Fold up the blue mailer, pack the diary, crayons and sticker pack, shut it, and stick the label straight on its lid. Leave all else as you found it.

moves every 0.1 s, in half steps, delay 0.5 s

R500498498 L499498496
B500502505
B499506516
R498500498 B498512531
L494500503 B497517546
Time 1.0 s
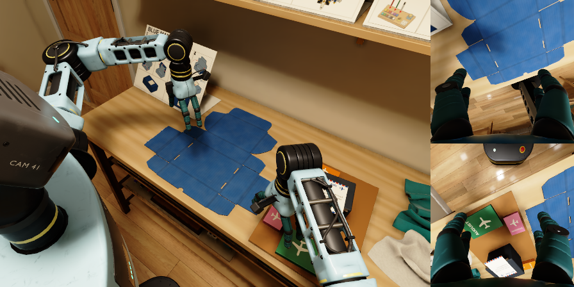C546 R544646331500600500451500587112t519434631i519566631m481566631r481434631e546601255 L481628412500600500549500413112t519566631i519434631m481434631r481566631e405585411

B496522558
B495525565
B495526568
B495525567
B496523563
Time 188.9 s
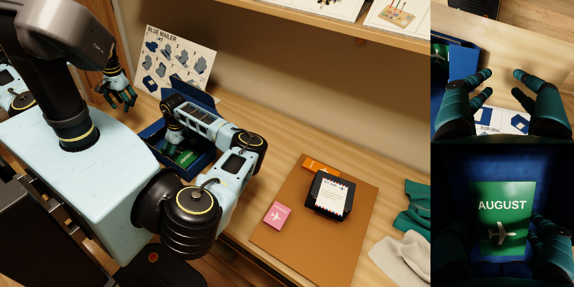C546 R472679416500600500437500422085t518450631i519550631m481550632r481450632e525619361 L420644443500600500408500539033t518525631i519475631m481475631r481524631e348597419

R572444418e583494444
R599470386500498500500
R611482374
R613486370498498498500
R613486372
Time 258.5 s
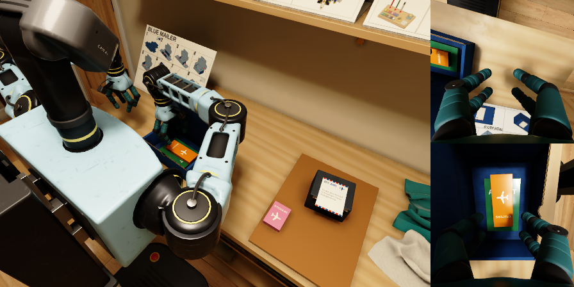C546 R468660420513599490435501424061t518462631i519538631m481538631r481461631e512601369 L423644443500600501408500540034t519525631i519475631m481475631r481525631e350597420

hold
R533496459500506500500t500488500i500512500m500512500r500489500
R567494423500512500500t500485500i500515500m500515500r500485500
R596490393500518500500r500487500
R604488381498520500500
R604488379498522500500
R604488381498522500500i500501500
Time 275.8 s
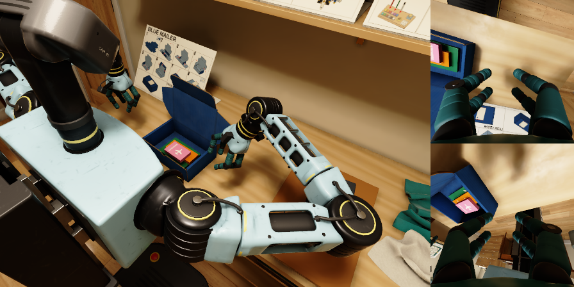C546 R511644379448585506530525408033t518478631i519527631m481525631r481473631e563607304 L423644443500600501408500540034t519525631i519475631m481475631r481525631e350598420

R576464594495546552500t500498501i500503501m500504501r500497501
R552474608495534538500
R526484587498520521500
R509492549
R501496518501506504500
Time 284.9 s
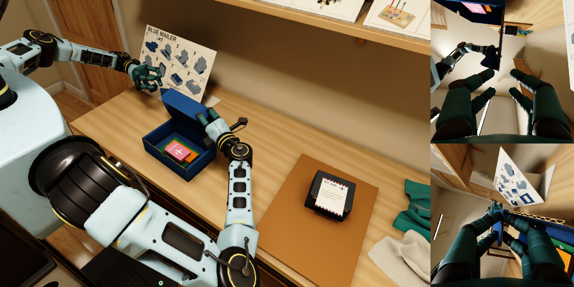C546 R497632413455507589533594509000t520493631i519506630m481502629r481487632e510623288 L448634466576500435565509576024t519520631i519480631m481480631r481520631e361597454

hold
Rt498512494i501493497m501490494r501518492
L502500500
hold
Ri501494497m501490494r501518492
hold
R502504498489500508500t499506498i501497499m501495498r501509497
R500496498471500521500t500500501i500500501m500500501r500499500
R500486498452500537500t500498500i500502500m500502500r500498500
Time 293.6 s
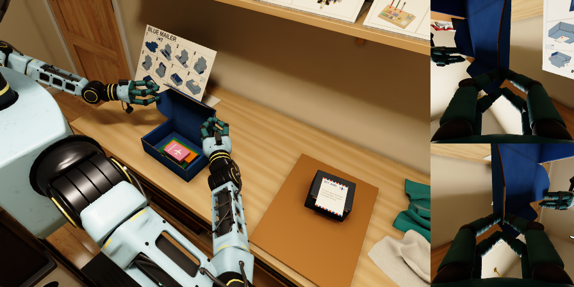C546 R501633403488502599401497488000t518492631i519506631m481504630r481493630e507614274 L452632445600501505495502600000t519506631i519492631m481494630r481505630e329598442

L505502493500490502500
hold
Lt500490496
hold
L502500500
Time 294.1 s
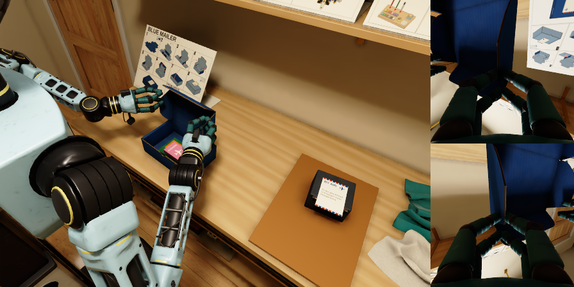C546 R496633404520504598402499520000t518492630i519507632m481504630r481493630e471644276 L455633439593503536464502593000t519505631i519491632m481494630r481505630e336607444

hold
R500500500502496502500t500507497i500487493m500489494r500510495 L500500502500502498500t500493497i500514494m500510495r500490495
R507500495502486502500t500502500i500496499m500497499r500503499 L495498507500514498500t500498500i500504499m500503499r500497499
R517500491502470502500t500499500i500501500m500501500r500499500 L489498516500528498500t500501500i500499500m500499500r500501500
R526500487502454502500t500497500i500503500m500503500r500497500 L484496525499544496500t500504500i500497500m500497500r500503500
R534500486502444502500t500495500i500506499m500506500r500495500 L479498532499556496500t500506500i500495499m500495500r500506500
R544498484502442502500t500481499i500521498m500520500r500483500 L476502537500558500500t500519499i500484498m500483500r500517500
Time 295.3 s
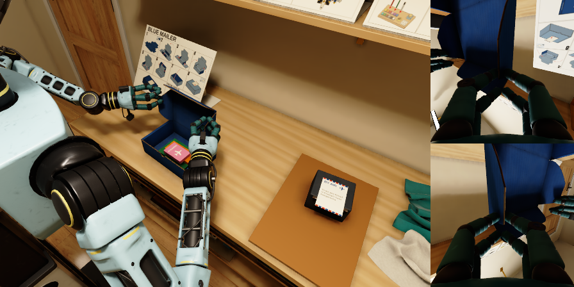C546 R498633404506502600400498506004t518489631i519509632m481506631r481490631e492631272 L454632441597501523477503597004t519509631i519488632m481491631r481507631e331602442

R540504474502468500500 L470506536500532498500r500501500
R553512511502452500500 L502514557500550498500
R557524547500438502500 L534522565498564498500
R553530568498432500500 L556526563498568500500
R537528579498434500500 L570522550498564500500
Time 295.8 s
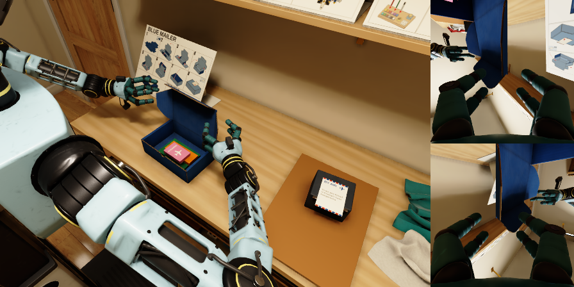C546 R508633397472502596404497472058t518460630i519535631m481534631r481466631e513602274 L447633449599501488512503599056t519538631i519466631m481466631r481534631e327594442

R521522584498440500500 L578518537500560500500
R505514570498452500500 L567510520500546500500
R496504545 L542502507500528500500
hold
hold
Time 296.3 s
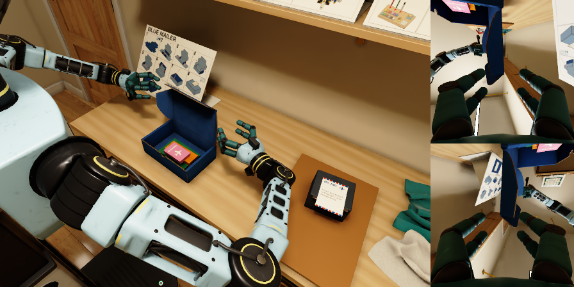C546 R517635397446499584416497446055t518465631i519535631m481535631r481465631e516611290 L446636458591500460540503591054t519535631i519465631m481465631r481535631e342597449

L499496494
hold
hold
hold
hold
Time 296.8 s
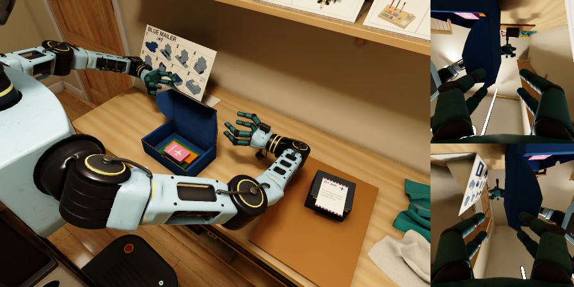C546 R521639411420499560440496420054t518465631i519535631m481535631r481465631e516616323 L458639464572500431569504572054t519535631i519465631m481465631r481535631e371604452

R490500500494496503500 L497498482494498503500
R484502501491496508500 L497500470491498506500
R476502502 L498500464491498506500
R469502499494498503500 L500498465
R467498496 L502496467
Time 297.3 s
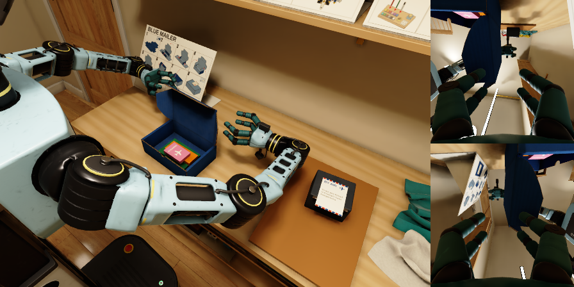C546 R521639411420500560440496420054t518465631i519535631m481535631r481465631e516616323 L459639464572500430570504572054t519535631i519465631m481465631r481535631e372604452

R465496496 L506496466
R465496496 L508496468
R464496501 L510496468e503492504
R464496504 L513498471e504492501
R465498510 L515498473i500499501
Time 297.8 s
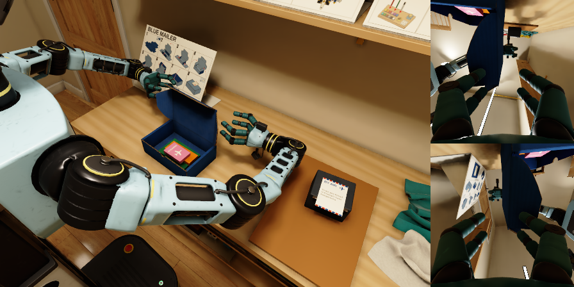C546 R518639412419499558442491419054t518465631i519535631m481535631r481465631e516616323 L458639459573499431569509572054t519535631i519465631m481465631r481535631e367603452

R470498514 L518498476
R472498515 L519498480
R477498516 L520500484
R479498518 L520498484
R479498518 L520498484
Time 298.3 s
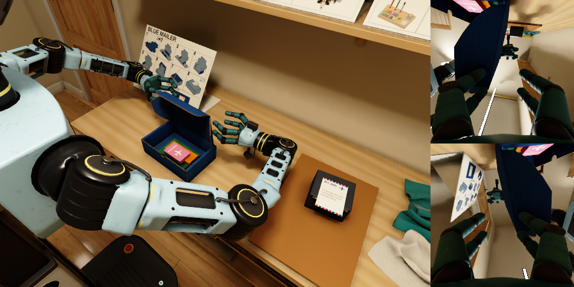C546 R510639412418500558442490419054t518465631i519535631m481535631r481465631e516617317 L461639453572499431569509572053t519535631i519465631m481465631r481535631e365602453

Li500502501
Ri500496502 Li500506502
Ri500494502 Li500508502
Ri500492503 Li500510502
R484498511i500491503 Li500512502
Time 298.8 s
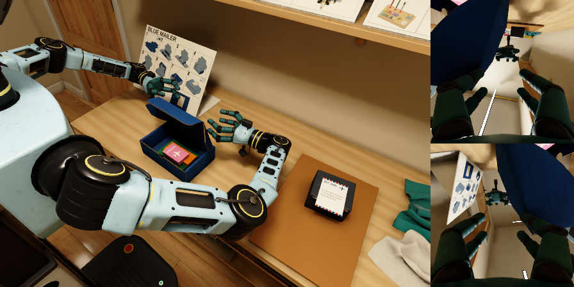C546 R507639414418501557443490418056t518465631i519537630m481535631r481465631e516617318 L463639450572500430569510571056t519535631i519463630m481465631r481535631e367602453

R483498509505506503500i500490503 L513498483i500514503
R484498489519504492500i500489503 L499500470512494486500i500515503
R483500460535502477500i500488502 L479502449529496470500i500516502
R484502436549500467500i500487502 L461506432545496459500i500517502
R490504423554496462500i500488501 L452508427551496454500i500514501
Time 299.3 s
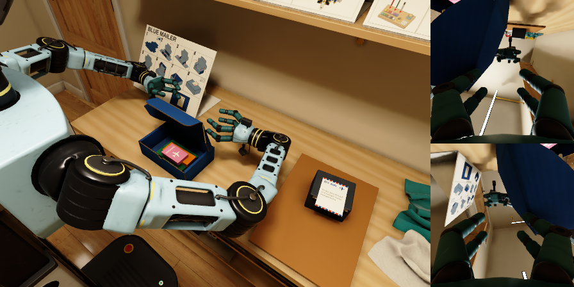C546 R507639415417502555445490417060t518465631i519541630m481535631r481465631e516617319 L464639450570501429571510570061t519535631i519458630m481465631r481535631e368602453

R487508437543496470500 L461508444540498464500
R479506465525498481500i500500499 L478502469i500499500
R470504491i500506499 L492500487i500493499
R466504504i500507499m500501500 L499500494i500490499m500498500
R468502512i500506499 L501500496
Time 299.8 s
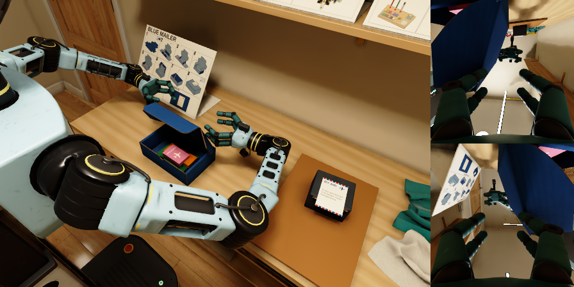C546 R505639408416503554447513416050t518465631i519531632m481535631r481465631e516617314 L459639443570502429571487569047t519535631i519472632m481465631r481535631e362601453

R470500514i500506500 L503498495i500494499m500499500
R475498517i500506500 Li500496499
R479498518 L502498498i500498500
R486498515i500504500
hold
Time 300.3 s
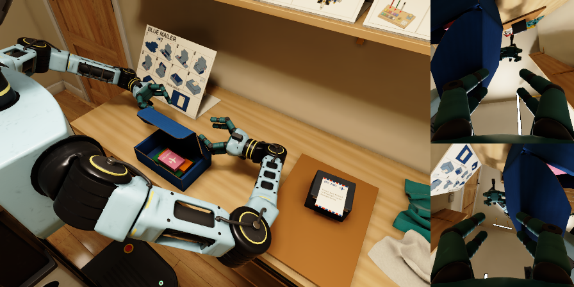C546 R501640402416504554450531419050t518465631i519530631m481534631r481465631e516618305 L456640438571503430568469567048t519535631i519470632m481466631r481535631e354602452

L500498498
Li500501500
Ri500501500
hold
R504500499497500505500t500510500i500491500m500491500r500510500 L497500507496500503500t500491500i500509500m500509500r500491500
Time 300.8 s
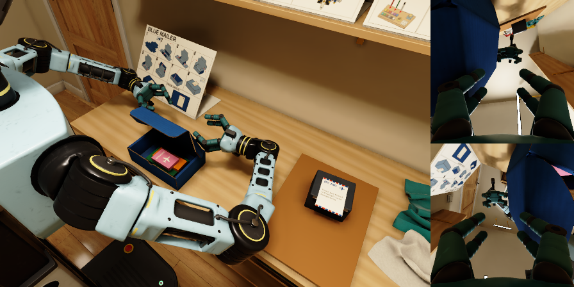C546 R496640406416504553450531419055t518465631i519536631m481535631r481465631e516619307 L456640438571503430568469567054t519535631i519464631m481465631r481535631e354602452

R521500504484502513500t500512500i500488500m500488500r500512500 L496504523486498511500t500488500i500512500m500512500r500488500
R538502507475506521500t500512500i500488500m500488500r500512500 L493506538477496516500t500488500i500512500m500512500r500488500
R550506507472516523500t500506500i500489500m500495500r500505500 L486508545473492517500t500498500i500503500m500503500r500497500
R553506501476526523500t500504500i500495500m500495500r500505500 L476508547476488514500t500495499i500509498m500508498r500492498
R551504489481534520500i500499500m500499500r500501500 L470506546480484512500t500498500i500503500m500503500r500498500e486498499
R548498475488538514500t500505498i500495498m500493498r500507498 L465504543483480509500t500497499i500504499m500504499r500496499
R542494464497538507500t500501500i500498500m500498500r500502500 L463500541487478506500t500499501i500500501m500501501r500500501
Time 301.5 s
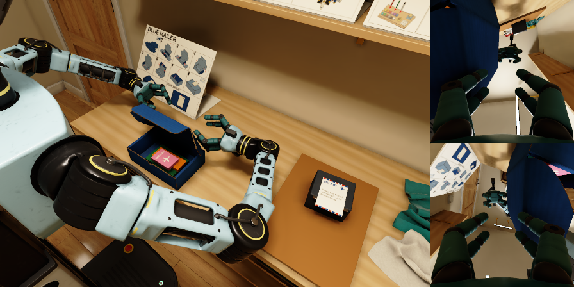C546 R496640406415503553450529419047t518470632i519533631m481531631r481469631e516619308 L456640438571503430568471567046t519531631i519469631m481468631r481531631e355602452

R537492457502538502500 L458498538491472504500t500498499i500504499m500504499r500496499
R535488455506536499500 L455492535496466501500t500499501i500500501m500500501r500499501
R530486452508536499500 L452486529501462496500
R523484449508534499500 L449482523505460495500r500501501
R513482447508532499500 L450476515505460493500
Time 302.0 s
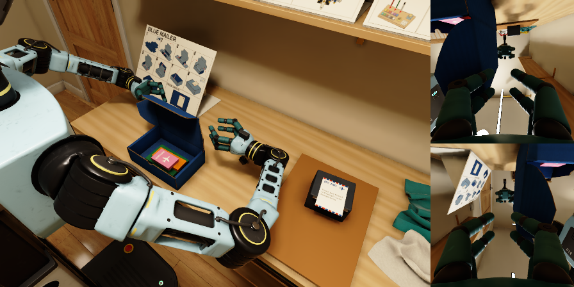C546 R508641406426500567433506426025t518480631i519522631m481521631r481479631e516618303 L452642449577499436564492577025t519521631i519480631m481479631r481521630e353602451

R502480445506526499500 L452470505505464495500
R493480452504520499500 L459472497505472495500
R492486469 L473480495
R495492485502504500500
hold
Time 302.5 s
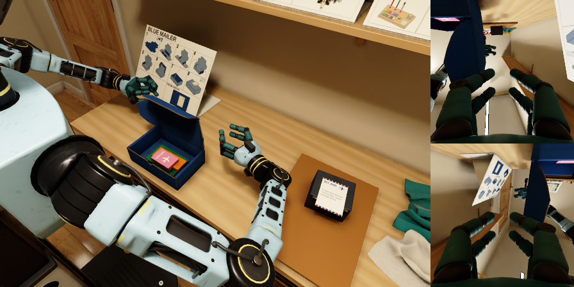C546 R516639398447498585416508447024t518480631i519520631m481520631r481480631e514614286 L443640457590497456543494590023t519520631i519480631m481480631r481520631e339599448

hold
hold
hold
B493497505
B481491513
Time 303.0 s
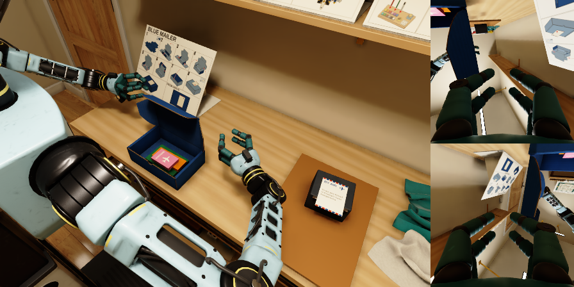C546 R516635389459496591409509459024t518480631i519520631m481520631r481480631e512606275 L436635458596496473526490596024t519520632i519480632m481480631r481520631e327595442

B469484521
B463482524
B466484522
B478489514
hold
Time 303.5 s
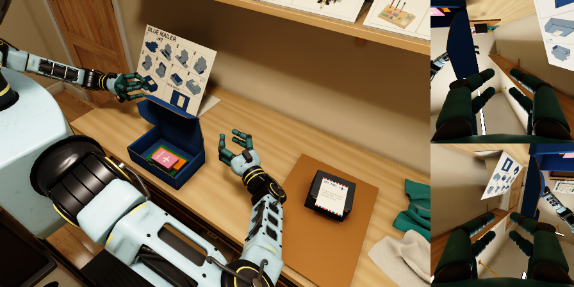C546 R515636390458496591410509458024t518480631i519520631m481520631r481480631e512606275 L435636457596495474526490596024t519520632i519480632m481480631r481520631e326595440

R505506515
hold
hold
hold
hold
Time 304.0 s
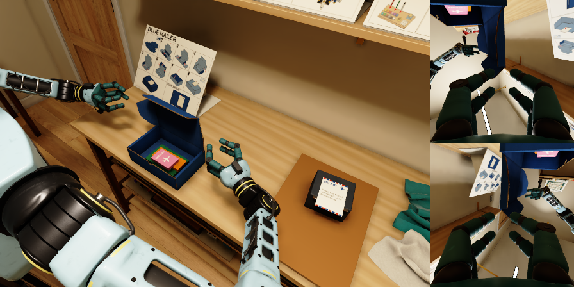C546 R506635378451495587413510452024t518480631i519520631m481520631r481480631e512606266 L421634439598495481518489598024t519520632i519480632m481480631r481520631e315595417

hold
hold
hold
hold
hold
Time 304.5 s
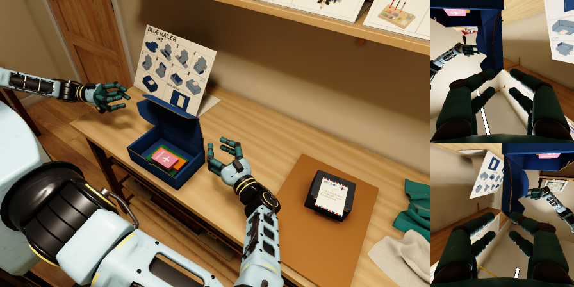C546 R507635380451496587413510452024t518480631i519520631m481520631r481480631e512606266 L422635442598495481518490598024t519520632i519480632m481480631r481520631e315595417

R471494518496502503500 L518494478494492503500
R446492540491504508500 L538492463491486506500
R441492553 L552492462491486506500
R451494554 L556494472
R466496547498502500500 L552498484
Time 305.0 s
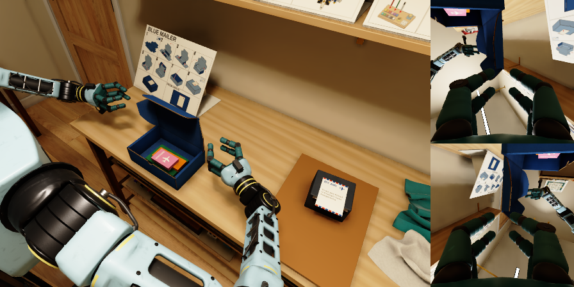C546 R507636380451496587413510452024t518480631i519520631m481520631r481480631e512606266 L422636442598495481518490598024t519520632i519480632m481480631r481520631e315595417

R475498541 L545498492
R484498525 L530498495
hold
hold
R498498498
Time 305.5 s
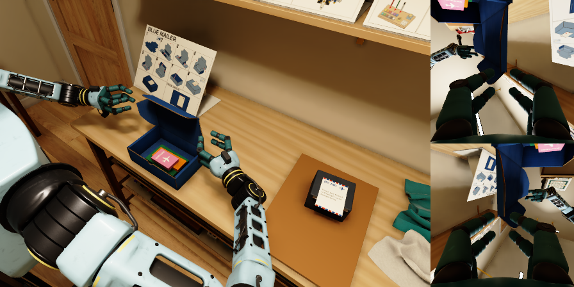C546 R499635387453497588412505453024t518480631i519520631m481520631r481480631e512609268 L429634436599497488512495599024t519520632i519480632m481480631r481520631e315596417

hold
hold
Rt500506500i500495500m500495500r500505500 Lt500494500i500506500m500506500r500495500
hold
Rt500506500i500495500m500495500r500505500 Lt500494500i500506500m500506500r500494500
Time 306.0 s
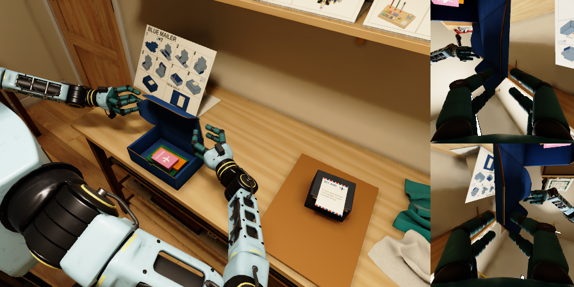C546 R496635393453498588412505453024t518480631i519520631m481520631r481480631e512613272 L436634436599497488512495599024t519520632i519480632m481480631r481520631e318598419

Rt500506500i500495500m500495500r500505500 Lt500494500i500506500m500506500r500494500
Rt500506500i500495500m500495500r500505500 Lt500494500i500506500m500506500r500495500
Rt500506500i500495500m500495500r500505500 Lt500494500i500506500m500506500r500494500
Rt500506500i500495500m500495500r500505500 Lt500494500i500506500m500506500r500494500
Ri500495500m500495500r500505500 Lt500497500i500506500m500506500r500494500
Rt500501499i500499500m500495500r500505500 Lt500497499i500505498m500503499r500497499
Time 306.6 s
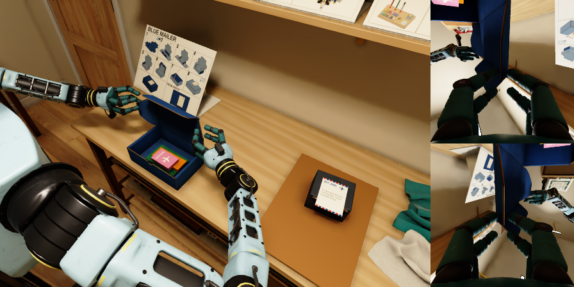C546 R496634393453498588412505453014t518486631i519516631m481515631r481484631e512613272 L436634436599497488512495599013t519514632i519485632m481485631r481515631e318598419

Rt500503499i500497499m500499500r500501500 Lt500493496i500511495m500508496r500493496
R496498499500506502500t500507497i500491496m500494497r500506497 L501498496500496500500t500489494i500516491m500513492r500487493
R489498498500514502500t500511495i500485493m500488493r500512493 L502498489498488500500t500488494i500518491m500515492r500485492
R481498497498526502500t500512494i500482491m500486492r500515492 L503498483498476500500
R471496497498536502500 L506496475496464501500i500517491r500486493
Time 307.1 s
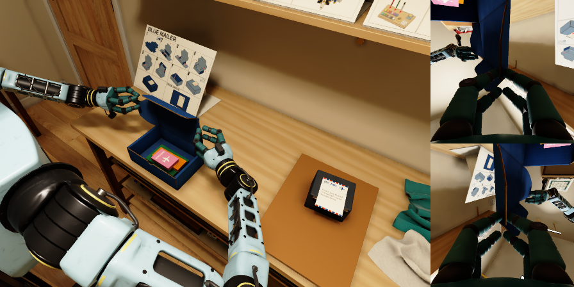C546 R496634393453498588412505454002t518493632i519511631m481509631r481491631e512613272 L435634436599497488512495599000t519507632i519491632m481492632r481508631e318598419

R465498498497544505500r500513493 L511496470496456501500
R460498501497550505500 L516496467494452501500
R460500505495554505500 L520498466494450503500e512534498
R463498509495556505500 L525498469492448503500
R468498514495558505500 L528500473493446505500
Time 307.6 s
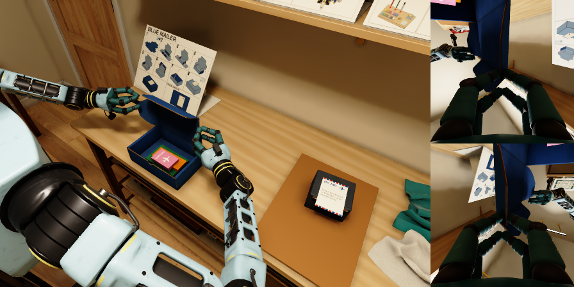C546 R495634393458497591409504458000t518495631i519510631m481506630r481494630e511613270 L436634435600497492507496600000t519506631i519492632m481495630r481506630e317598418

R471498518494560503500 L528502477495444507500
R473498521496558503500 L529504479495444507500
R476498523496558503500 L529502481495446507500e598564525
R481498520496546503500 L523502484495458505500e597538529
R488498512496530503500 L516500489499474504500e569514524
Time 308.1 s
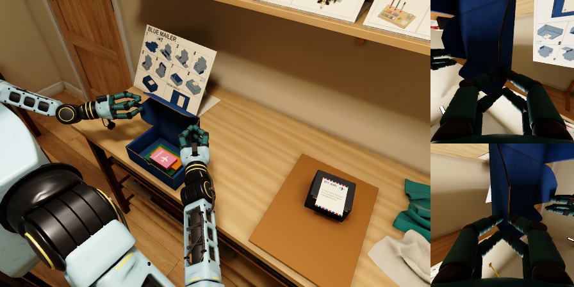C546 R488634395493499600400501493000t518495631i519510631m481505630r481494630e493632263 L439633430596497528472499596000t519506631i519492632m481495630r481506630e317604416

hold
hold
hold
Rt501510496
hold
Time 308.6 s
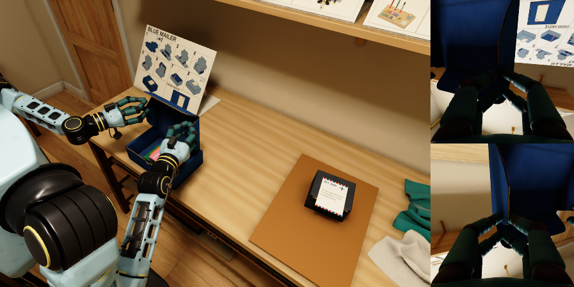C546 R484634398530502595405500530000t518495631i519510631m481505630r481494630e450651274 L444633427580502560440501580000t519506631i519491632m481495630r481506630e332616420

hold
hold
Lt500490496i500519490
hold
hold
hold
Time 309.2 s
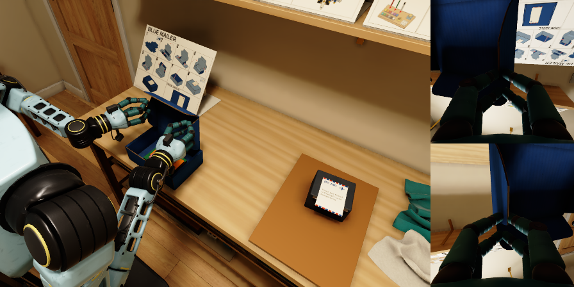C546 R483633399539504592408500539000t518495631i519510631m481505630r481494630e442651277 L445633427575503566434500575000t519506631i519491632m481495630r481506630e336616422

hold
hold
hold
hold
hold
hold
Rt500509496i500481490
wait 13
R501500494502484502500t500505498i500490495m500493497r500507497 L491498506500520498500t500495498i500510495m500507497r500493497
R504500487502466502500t500501500i500500499m500499500r500499500 L478498514499542496500t500501500i500501500m500499500r500499500
R513500479502450502500t500498500i500502500m500502500r500498500 L469496522499556496500t500502500i500498500m500498500r500502500
R522498478502442502500t500496500i500504500m500504500r500496500 L468496524500562498500t500504500i500496500m500496500r500504500
R533498478502440502500t500488499i500509499m500510500r500491500 L468498526500562498500t500510500i500491499m500491500r500510500
R540498483500442502500t500475498i500520499m500522500r500478500 L469502530498560500500t500523499i500480498m500479500r500522500
R542498484500448502500t501471498i500521500m500524501r500476501 L469506532498554502500t500530498i500478499m500475500r500524500
R541496480500454500500t500480499i500515499m500519500 L469508532499546504500t500519499
R541496468500464500500t500494501i500507500r500490500 L460506528501536504500t500506500r500510500
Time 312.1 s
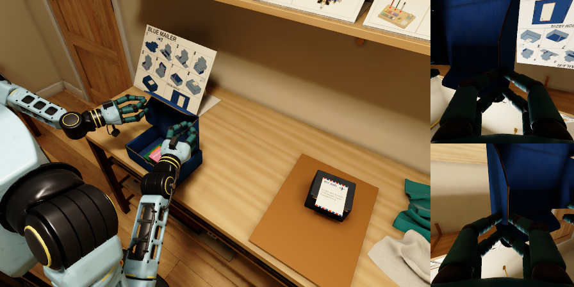C546 R483634398525503597403499525003t518493632i519512632m481507630r481492630e459649271 L443633428585502552448501585002t519508631i519490632m481493631r481507631e327609421

R538496454500472500500t500501501m500505500 L451504519501528504500t500498501
R531498448500480500500t500503501 L445502510500522502500
R528498452502484500500 L447500510500518500500
R535502477504472499500 L468504524500530498500
R545510504504454499500 L492510544502546498500
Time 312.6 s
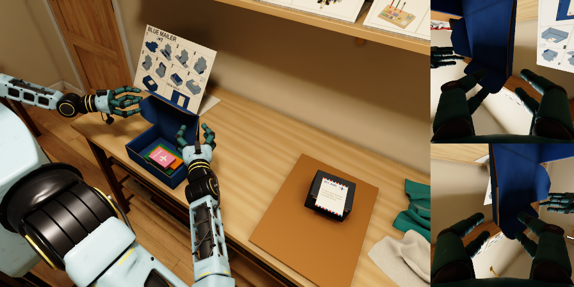C546 R489634395485502599401497485054t519463630i519533631m481530631r481470631e501624264 L437633434599501514486503599052t519537630i519468631m481469631r481531631e315598417

R550518531504438499500 L519518558502562498500
R546526553500428498500 L537524560502574500500
R533526567499426496500 L552524553502574500500e668538575
R519520574499428496500 L564520541502570502500e694538562
R507516572499436496500 L569514530502562500500e710540535
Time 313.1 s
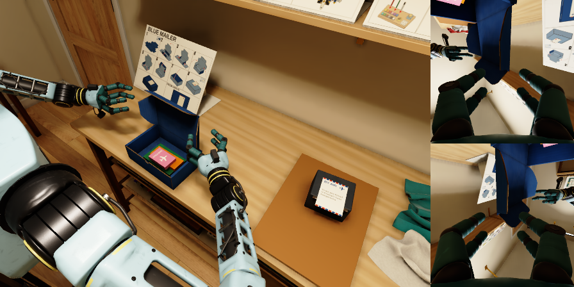C546 R497633386465500594406498466054t518465631i519535631m481535631r481465631e510606262 L427633438600501493507502600054t519535631i519465631m481465631r481535631e312594415

R499506551499456496500 L552506515502542500500
hold
R495496507
hold
hold
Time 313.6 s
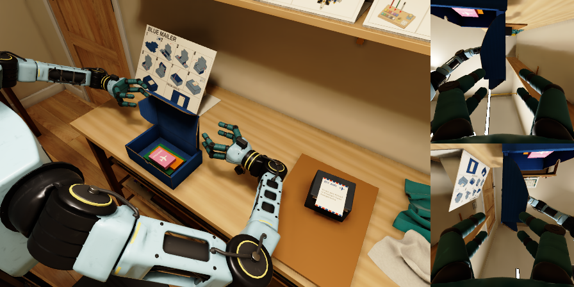C546 R505638398425499566434500425054t518465631i519535631m481535631r481465631e514617290 L436638449584500446554501584054t519535631i519465631m481465631r481535631e339601429

hold
R492502501495504505500 L513500494496502503500
R482502503493506507500 L522500486493504505500
R476500500493506505500 L523498480
R474498501 L516498477496502503500
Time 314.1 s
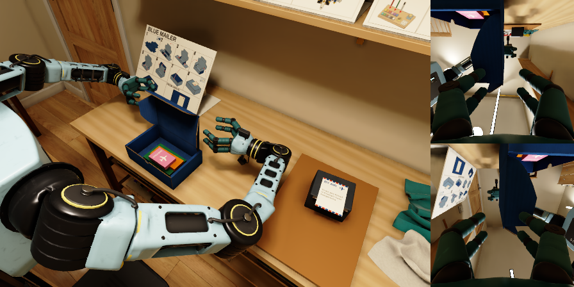C546 R504639402416500554446500416054t518465631i519535631m481535631r481465631e513617309 L441639450576500435565500576054t519535631i519465631m481465631r481535631e358605430

R474498501 L511496474
R472498503 L509498474
R472498505 L512498475
R473498507 L514498475
R475498509 L514498477
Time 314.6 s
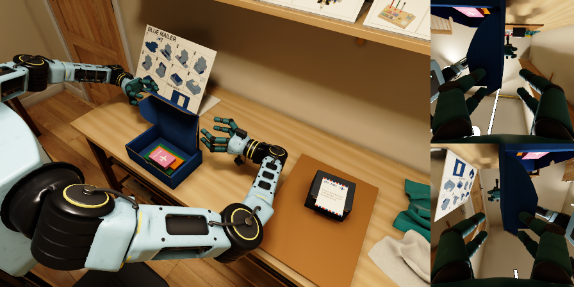C546 R502639403417499556444496417054t518465631i519535631m481535631r481465631e513618307 L444639448575500433566504575054t519535631i519465631m481465631r481535631e360605430

R475498511 L516498479
R478498512 L517498483
R480498514 L518498485
R484498513 L516498487
R488498512 L514498489
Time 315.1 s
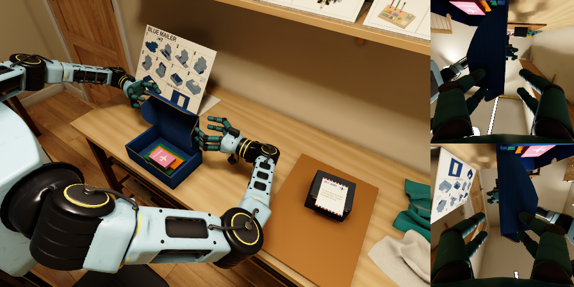C546 R496639405418500557444495418054t518465631i519535631m481535631r481465631e513619305 L447639443574500433567504574054t519535631i519465631m481465631r481535631e358605430

Ri500499499 L511500492
hold
hold
Ri500499500
Lm500500501
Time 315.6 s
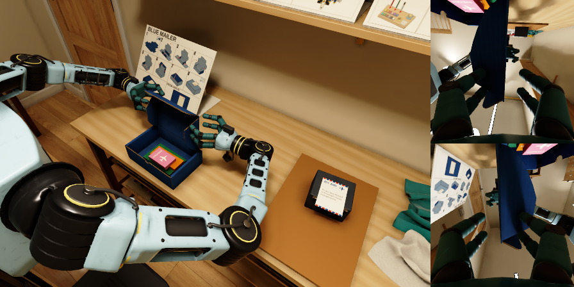C546 R493639408417500556444495418055t518465631i519536631m481535631r481465631e512620306 L451639440574500433567504574053t519535631i519465631m481465631r481535631e359605430

hold
R491500496t500512500i500488500m500488500r500512500 L498498490t500488500i500512500m500512500r500488500
R480498491 L496498478502500498500
R474498492502500500500t500512500i500488500m500488500r500512500 L497498474t500488500i500499500m500499500r500488500
R477498496t500513500i500488500m500488500r500512500 L502498477t500487500m500494500r500487500
R482500501t500512500i500489501m500488500r500512500 L507498484t500491500i500497500m500497500
R487500504t500502499i500498499m500497499r500503499 L508498488t500498499i500513498m500513498r500494498
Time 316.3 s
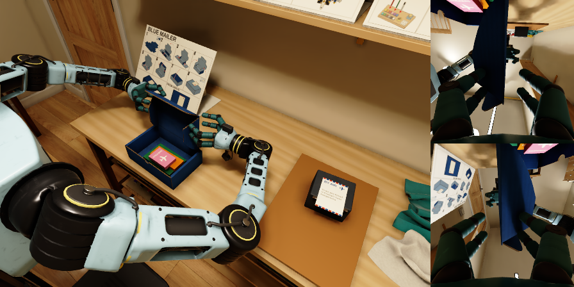C546 R492639408417500556444495418054t518465631i519535631m481535631r481465631e512620307 L452639440574500433567504574054t519535631i519465631m481465631r481535631e360605430

R491498504t500502497i500494497m500494497r500505497 L506498491t500502498i500516497m500516497r500497497
R492498503i500494497m500495497 L505498493t500497498i500516497m500516497r500495497
R495498505t500508498i500489497m500490497r500511497 L505498495i500511498m500511498r500494498
R495500505m500491498r500510498 L504498497t500495499i500509498m500509498r500493498
R497500505 L504498499t500496499i500508498m500508498r500492498
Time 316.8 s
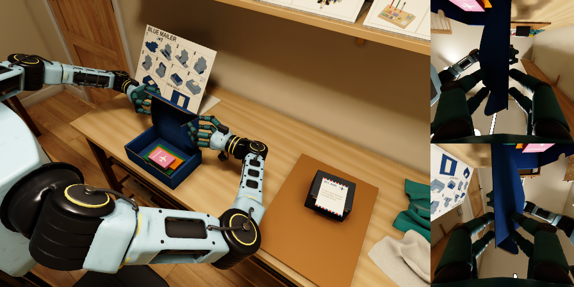C546 R489639408417499556444496417025t518481632i519521631m481521631r481480631e512620305 L452639437574499433567503574034t519518632i519468631m481468631r481519632e357605430

R497500505t500505499i500493498m500493498r500507498 L504498501t500495499i500508498m500508498r500492498
R493500497507500495500t500505499i500492498m500492498r500507498 L499498494507500495500t500495499i500508498m500509498r500491498
R485500484518500485500i500491497m500490496r500508497 L489500482518500487500t500495499i500509498m500510497r500491497
R477502472528500477500t500505498i500491496m500490496r500508497 L479502471529500479500t500494498i500509497m500510496r500491496e470494501
R471506465536500473500t500505498i500491496m500490496r500508497 L473504464536500473500t500494498i500510497m500511496r500490496
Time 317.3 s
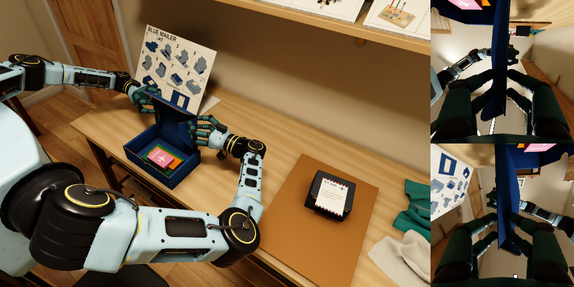C546 R488639409417499556444496417012t518486630i519515629m481514629r481486630e511621306 L453639435574499433567503574014t519514629i519483629m481484629r481514629e358605430

R471508465537496471500t500505498i500491496m500490496r500509496 L473508462539506470500i500511496m500512495r500489496
R472512467535488467500t500506498i500491497m500490496r500510496 L475512464540514472500i500512495m500513494
R472514469532480466500t500506498i500491496m500489495r500510496 L477514465542520476500t500494497r500489495
R472518470532476464500 L479518465543524478500
R471520473532474462500 L482520467545526480500
